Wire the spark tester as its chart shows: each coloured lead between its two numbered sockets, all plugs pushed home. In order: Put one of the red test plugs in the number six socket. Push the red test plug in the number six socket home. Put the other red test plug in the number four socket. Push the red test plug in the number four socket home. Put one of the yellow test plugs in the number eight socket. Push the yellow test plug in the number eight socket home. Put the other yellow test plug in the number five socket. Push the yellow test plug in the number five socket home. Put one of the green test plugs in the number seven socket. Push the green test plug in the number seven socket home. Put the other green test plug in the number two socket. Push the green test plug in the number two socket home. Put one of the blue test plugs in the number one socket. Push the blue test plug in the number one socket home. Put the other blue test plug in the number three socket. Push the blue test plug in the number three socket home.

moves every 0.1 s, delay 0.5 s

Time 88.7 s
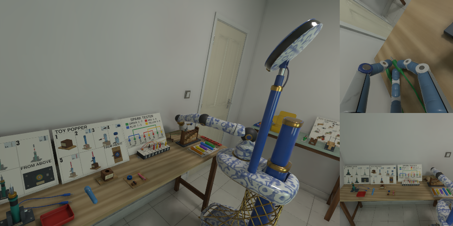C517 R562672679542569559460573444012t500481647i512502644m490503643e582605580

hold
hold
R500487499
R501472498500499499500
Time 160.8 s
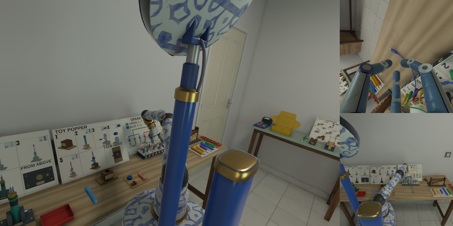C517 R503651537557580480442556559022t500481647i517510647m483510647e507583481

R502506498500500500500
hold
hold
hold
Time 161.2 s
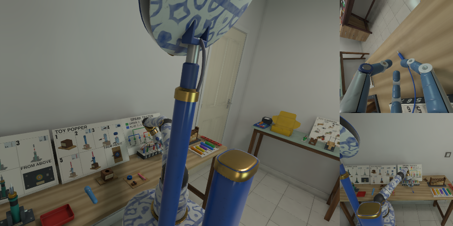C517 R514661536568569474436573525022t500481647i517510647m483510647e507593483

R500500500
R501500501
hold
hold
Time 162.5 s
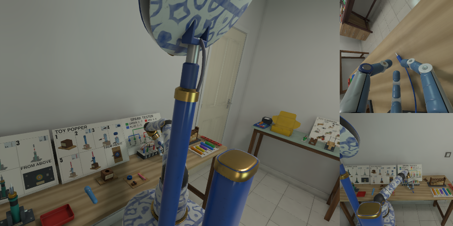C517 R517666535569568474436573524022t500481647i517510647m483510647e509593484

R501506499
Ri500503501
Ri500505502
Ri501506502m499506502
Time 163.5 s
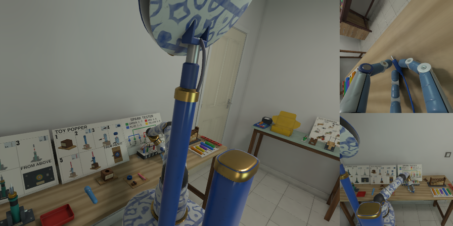C517 R522675533569568475436573524018t500481647i515505646m485505646e512596484

Rm509502497
hold
Ri491500496m508503497
hold
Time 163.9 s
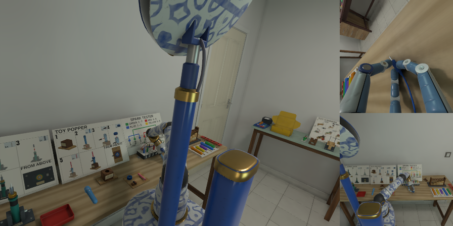C517 R522676533569568475436573524012t500481647i511503643m488502644e512596484

hold
R500497500
R500493500
R500490500
R500490500e503495499
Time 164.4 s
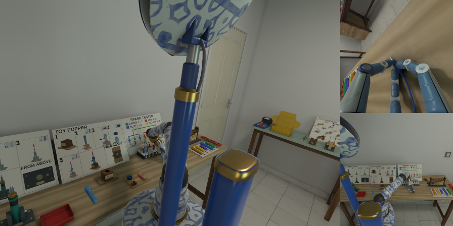C517 R522676533569568475436573524012t500481647i511503643m488503644e512596484

R500493500e503498500
hold
hold
hold
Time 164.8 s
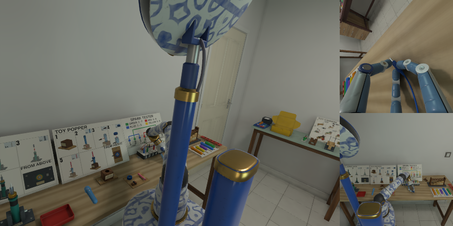C517 R522674533569568475436573524013t500481647i511503643m488506645e512594484

Ri484494490m514492491
Ri484495490
Ri485496491
Ri487501494m515495492
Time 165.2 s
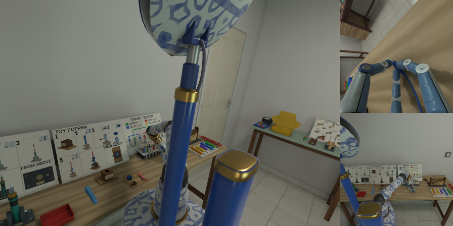C517 R522672533569568475436573524013t500481647i510503643m488507645e513594484

Rm515496492
Ri488502494
hold
hold
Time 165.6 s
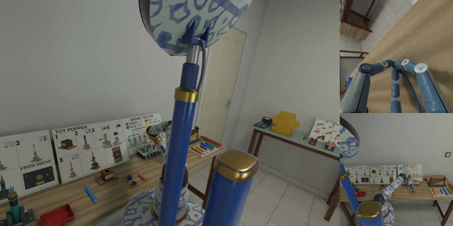C517 R522672533569568475436573524011t500481647i509499641m488504644e513594484

hold
R500487500
R499472501500500502500
R492459502503503510500
R484454503507506519500
R479457504510508525500e529460484
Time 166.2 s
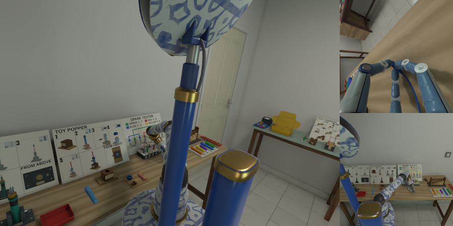C517 R522672533569568475436573524011t500481647i509499641m488504644e513594484

R477464504511509529500e535465483
R476469504513510530500e537468481
R476470504514510529500
R475470503515509529500
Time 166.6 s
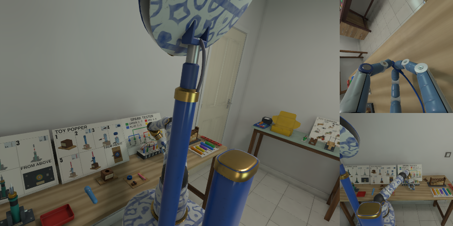C517 R519660534561575475430566527011t500481647i509499641m488504644e517582481

R475471504516509529500
R476471504517510529500
R475471503517510529500e538481468
R475471502518509528500e537485468
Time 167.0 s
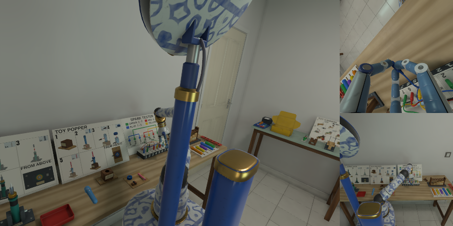C517 R509646536525596485416529545011t500481647i509499641m488504644e531568473

R475472503519509527500e534488468
R475473503520509527500
R474476506520509526500
R472487520519508522500
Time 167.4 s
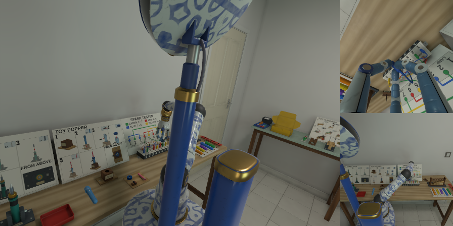C517 R499636538490599504418489557011t500481647i509499641m488504644e542559463

R470502536515506517500
R474521545509503511500
R484534542504502505500
R504541516
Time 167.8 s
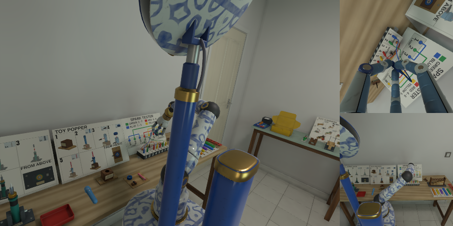C517 R486623540454581536441442556011t500481647i509499641m488504644e556553448

R521544487
R528547473
R522551475
R512546486
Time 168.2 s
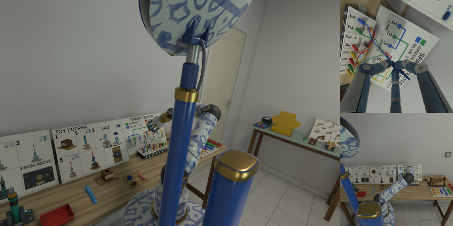C517 R475624552443564552458423548011t500481647i509499641m488504644e555559456

R505536494
R501520499
R500507500
hold
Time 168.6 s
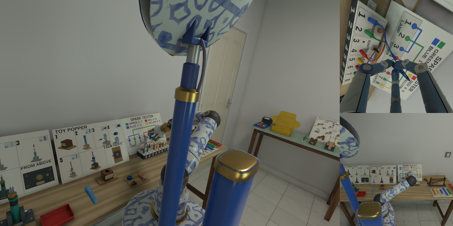C517 R482645550443562553459422548011t500481647i509499641m488504644e562569459

hold
R499503499
R499506499
R499508498
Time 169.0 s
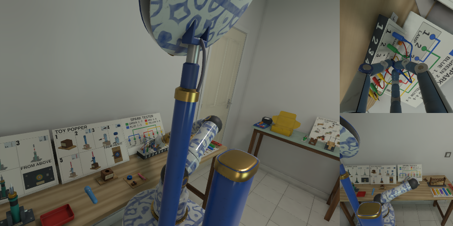C517 R484657548443562553459422548011t500481647i509499641m488504644e563573462

R499508499
R499506501
R499504504
R499503505
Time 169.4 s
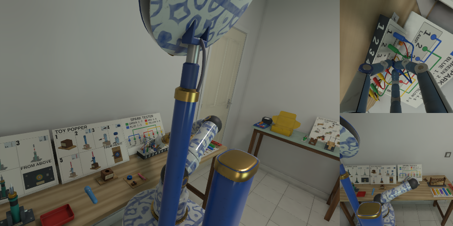C517 R484658548443563553459422548011t500481647i509499641m488504644e562573462

R499503505
R499502504
R499502503
R499502501
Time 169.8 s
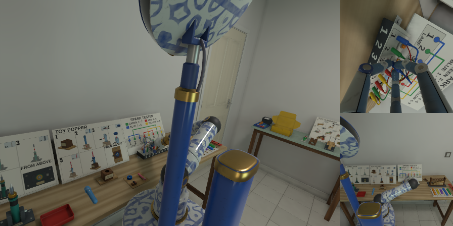C517 R483661548443563553459422548011t500481647i509499641m488504644e562575463

hold
R500501499
hold
hold
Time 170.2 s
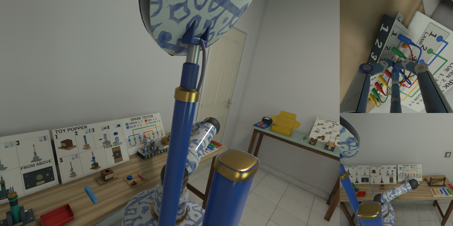C517 R483662550443563553459422548011t500481647i509499641m488504644e561577464

hold
R500501501
R500502501
R500503501
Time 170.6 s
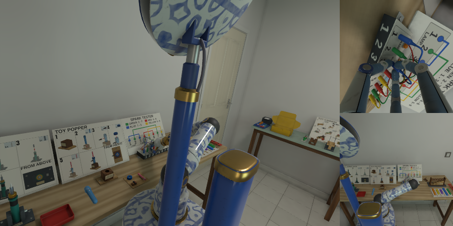C517 R483663550443563553459422548011t500481647i509499641m488504644e561577465

R500504500
R500505500
R499505500500500500500
hold
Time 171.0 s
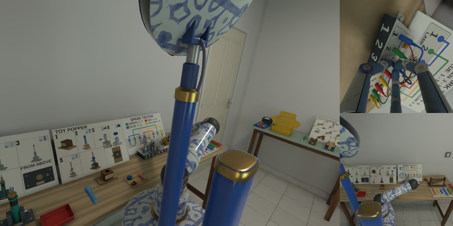C517 R483663550443563553459422548011t500481647i510499641m488505644e561577465

hold
R500503501
hold
R500502501
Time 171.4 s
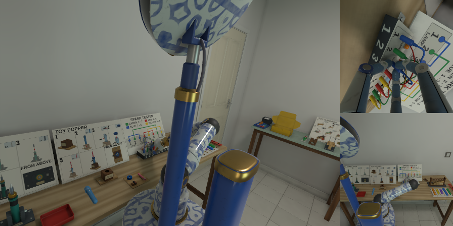C517 R483664550443562554459422547011t500481647i510500642m489506644e561578465

R501500501
R501499501
R501500501
R500502501
R500503500
hold
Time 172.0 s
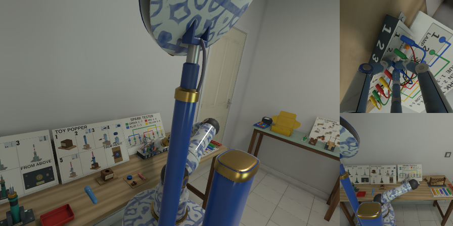C517 R483664550443562554459422547011t500481647i510500642m489506644e561578465

hold
R501502500
R501502501
R501503502
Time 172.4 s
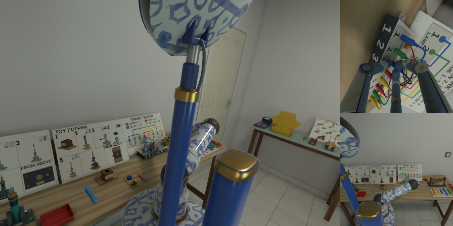C517 R483664550443562554459422547011t500481647i510500642m489505643e561578465

R500503501
hold
R499503500
hold
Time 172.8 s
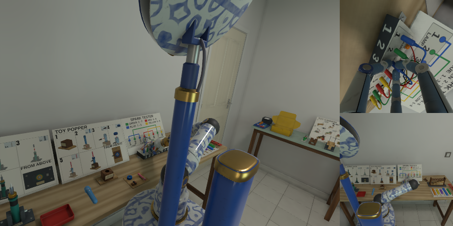C517 R483665550443562554459422547011t500481647i510500642m489505643e562578465

hold
hold
Rt500503499i503507504m497502502
Rt500507497i498505502m502499500
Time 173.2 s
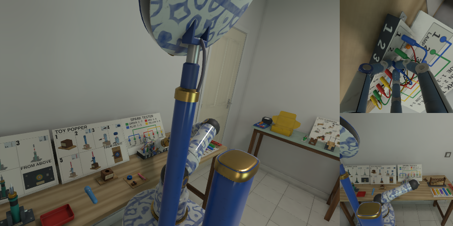C517 R483665550443562554459422547011t500481647i511500642m490505643e562578465

R499502502498500498500t500511495i492501498m508496496
R497500503494500495500t500510495i489497495m511493494
R496498504490500490500t500496503i503505503m496502503
R496496503486500486500i504507503m495504503
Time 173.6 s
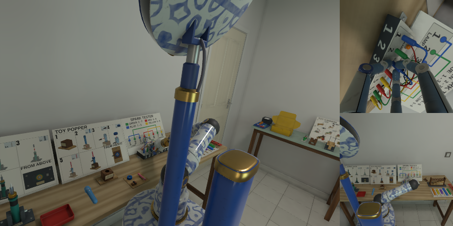C517 R483665550443562554459422547011t500481647i510501642m490505643e561578465

R496495503483501483500t500491504i504508503m494505503
R495493504482501482500t500497501i503508503m494506503e456485510
R495492505482501482500i503508503m494506503
R496492505482502482500m494507503
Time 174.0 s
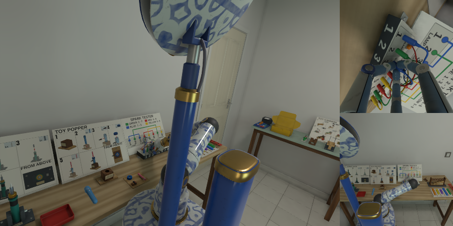C517 R483665550445566552457425550005t500491642i512503644m490505644e559576466

R495491504482502481500t500501500i503507502m493508503
R496491503483501481500i502504501
R497493502487501485500i501501500m494508503
R498496501493500492500i500498499
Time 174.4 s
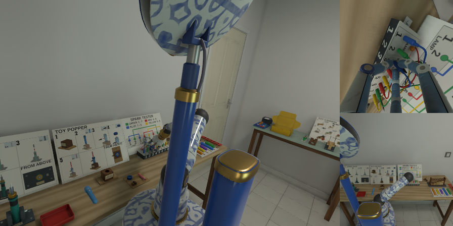C517 R483663550464587533442452566014t500483647i514506646m488505645e540567470

R499498500498500497500i499496498m497504501
Ri499496499
R500500500m499502500
Rm500501500
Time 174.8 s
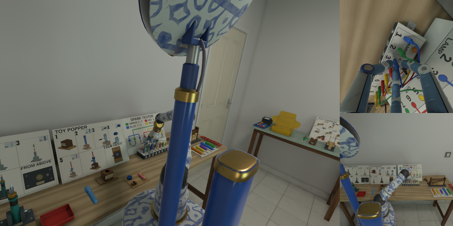C517 R483660551488599511435484575020t500484647i516513648m485509647e523572476

hold
Rm501500500
R499499501t500506500i495497500m506496499
R499496502m506495499
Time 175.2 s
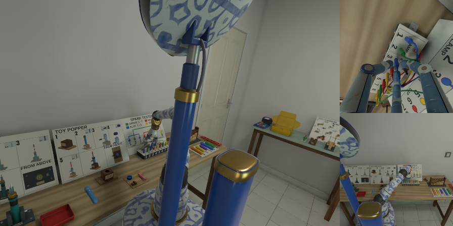C517 R483659551493599507435489575020t500484647i515510647m483511648e522572476

R499495502i495497499m505496499
Rt500503499i496497498m504497498
Rt500508496i490494495m510494495
R500501500t500502499i499499499m501499499
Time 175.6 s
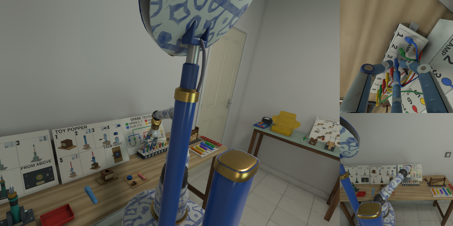C517 R483659551493599508435490575016t500485647i514508647m485510647e522572476

Rt500504498i496497498m503499499
R500502500t500506498i494496497m504498498
R500503500t500506497
R500505500i493496496m505497497
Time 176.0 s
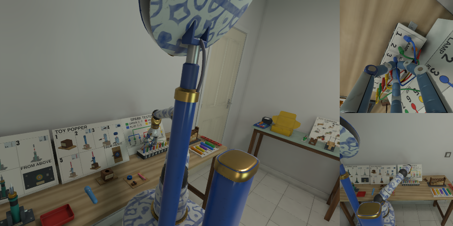C517 R482658551493599507435490575005t500490647i509505646m491505646e521572476

R500506500i493495496
R500508500t500506497
R500510500i492494496m506496497
R500511500t500507497i491494495m507496496
R500512499
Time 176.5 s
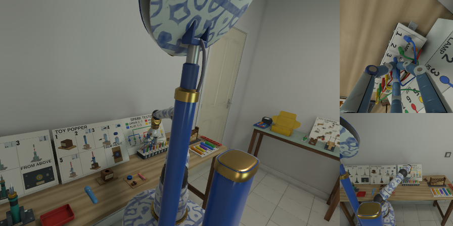C517 R482658551493599508435489575001t500492646i508505646m493504645e521573476

R500510500
R500510500
R500510500
Rt500508496i491493495m508495496
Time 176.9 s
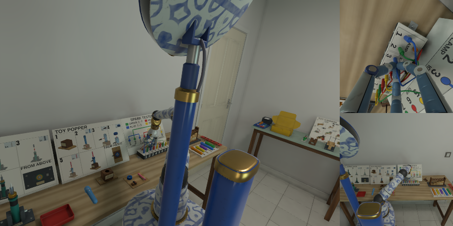C517 R482659551493599508435489575001t500492646i507505645m494504644e521573477

hold
Ri490493494m509495496
R500507500t500503497i494495496m504497497
R500503500t500484502i511505502m487507503
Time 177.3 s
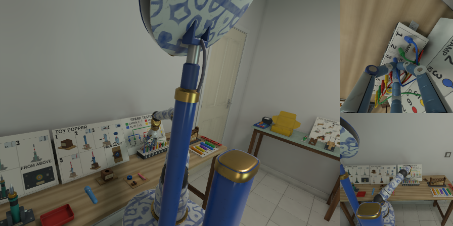C517 R482661551492599508435489575000t500492646i507506645m494504644e521574477

R500499500t500463503i531516503m468518504
R500495499t500460502i533518503m464521503
R500490500t500472499i532518499m465521499
R501488501t500487498i523513496m472517496
R501484501i517510496m479513496
R500477500i511506497m487508497
R500468499
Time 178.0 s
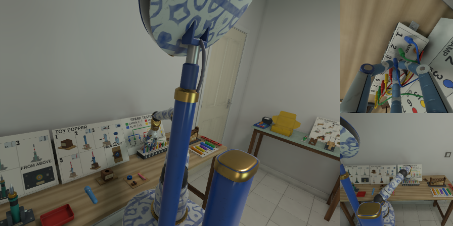C517 R482661551493599507435490575025t500476648i517510647m484509646e521574477

R500457498i502501500m498501500e502485491
R499451491502500501500i500500501m502498501e507475484
R498453480504500503500i493496502m510494502
R496458469507500506500i492495502m511494502
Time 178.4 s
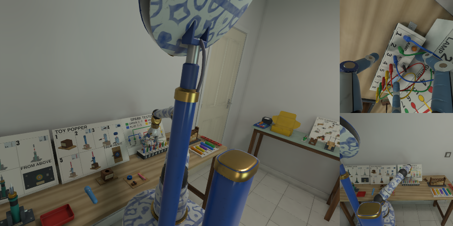C517 R482656551493599507435490575096t500448647i549528645m449530645e521571476

R495463461508500508500i493496502m508495502
R494468456509500509500i496498501m504497501
R494472453510499509500
R495477457509499508500
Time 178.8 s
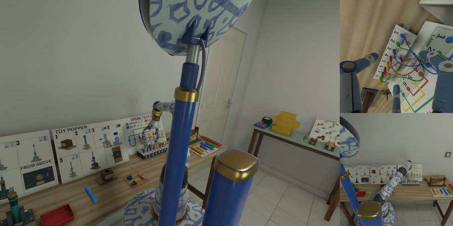C517 R482640550492599509435488575104t500448646i554531644m443533644e522564472

R496483466506500506500
R497490479503500504500
hold
R500499498
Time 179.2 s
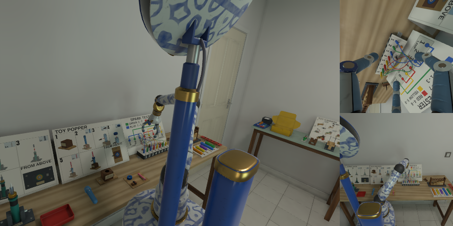C517 R480624535482596521437473573090t500447646i546526647m454527646e529544453

hold
hold
hold
hold
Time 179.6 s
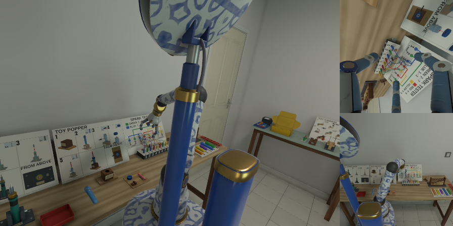C517 R478616521474591531440460569089t500447646i546526647m454526646e530533433

hold
hold
hold
hold
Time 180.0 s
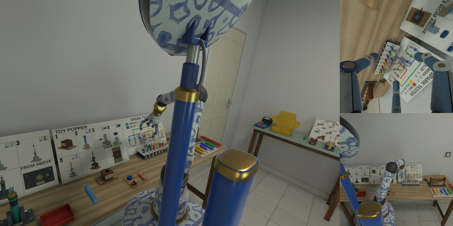C517 R478616521474591531440459569089t500447646i546526647m454526646e530533433

hold
hold
hold
hold
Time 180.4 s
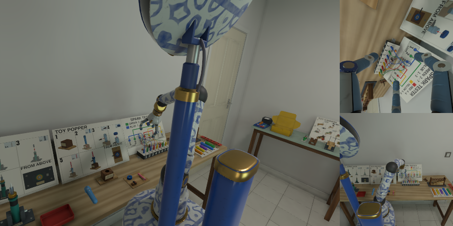C517 R478616521474591531440460569089t500447646i546526647m454526646e530533433

hold
hold
hold
hold
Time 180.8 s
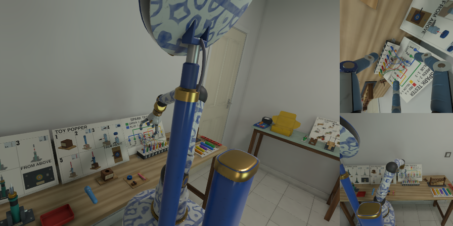C517 R478616521474591531440460569089t500447646i546526647m454526646e530533433

done
